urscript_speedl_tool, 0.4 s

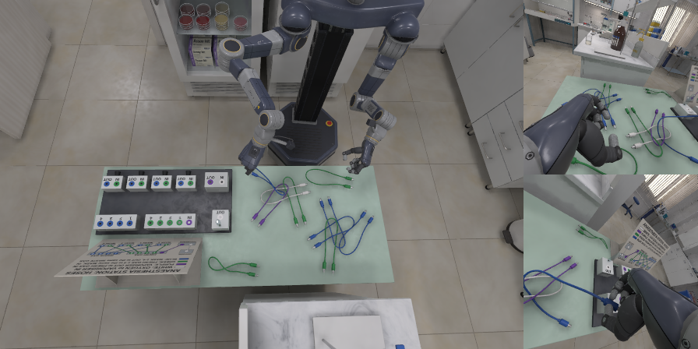R 1 1005 420, -11 99 12, -48 5 -88, 3, tips 18 32 108, 19 55 105, 6 45 62, -10 43 55, -22 42 51. L 391 1044 448, -75 64 -17, -22 0 98, 17, tips 17 -24 106, 18 -69 107, 6 -43 74, -10 -40 66, -22 -39 59. Base. Camera 1963, 4 93 36, 100 -4 0

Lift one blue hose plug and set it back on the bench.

speedl(in_tool([-0.014, -0.009, -0.170, -0.09, 0.56, -0.24]), a=5) # right
rq_move(254) # right
set_thumb([0.001, 0.004, -0.003]) # right
set_index([-0.001, 0.004, 0.003]) # right
set_middle([0.000, 0.000, 0.000]) # right
set_ring([0.000, 0.000, 0.000]) # right
set_little([0.000, 0.000, 0.000]) # right
speedl(in_tool([0.059, 0.008, 0.194, 0.03, 0.02, -0.04]), a=5) # left
rq_move(210) # left
set_thumb([0.000, 0.000, 0.000]) # left
set_index([0.000, 0.000, 0.000]) # left
set_middle([0.000, 0.000, 0.000]) # left
set_ring([0.000, 0.000, 0.000]) # left
set_little([0.000, 0.000, 0.000]) # left
set_base([0.000, 0.000, 0.000])
